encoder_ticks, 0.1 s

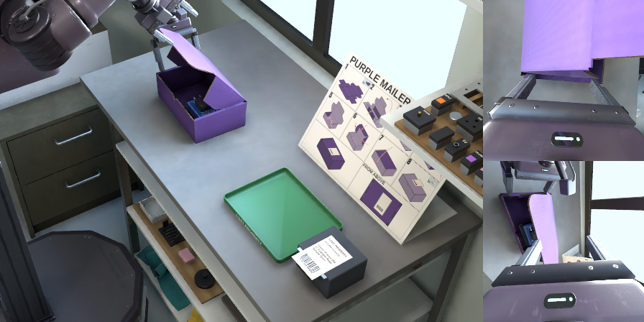R joints 115 -1 -118 108 -70 -22 111, 495 25 291, 66 -3 -75, 75 -3 66, 90. L joints 87 32 -125 74 -35 25 47, 540 134 95, -2 -43 -90, -100 5 0, 109. Torso joints 805. Base. Camera -205 -1352 1282, 39 60 -69, 84 -54 1
3362,2034,709,3274,1248,1794,3313,90,3035,2413,626,2891,1651,2333,2588,109,805,0,0,2048

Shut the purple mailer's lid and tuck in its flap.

3318,1989,672,3283,1245,1737,3379,90,3027,2407,623,2886,1653,2327,2587,110,804,0,0,2048
